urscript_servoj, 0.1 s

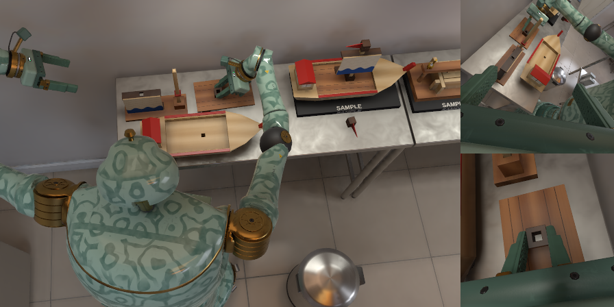R joints 76 12 -56 39 -121 107 -122, 607 -81 883, -19 60 -78, 95 31 0, 27. L joints 51 73 -5 110 -86 103 -40, 422 302 1189, 24 -79 -57, -78 -50 36, 110. Torso joints 293. Base. Camera -173 -206 2342, 36 3 -93, 16 -99 2
servoj([1.3277, 0.2107, -0.9708, 0.6852, -2.1205, 1.8631, -2.1347]) # right
rq_move(191) # right
servoj([0.8988, 1.2789, -0.0931, 1.9176, -1.4980, 1.8056, -0.6923]) # left
rq_move(0) # left
set_torso([0.293])
set_base([0.000, 0.000, 0.0000])

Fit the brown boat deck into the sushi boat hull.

servoj([1.3498, 0.2868, -0.9671, 0.8357, -2.1153, 1.9170, -2.0577]) # right
rq_move(255) # right
servoj([0.8992, 1.2792, -0.0921, 1.9198, -1.4977, 1.8050, -0.6899]) # left
set_base([0.000, 0.000, 0.0002])
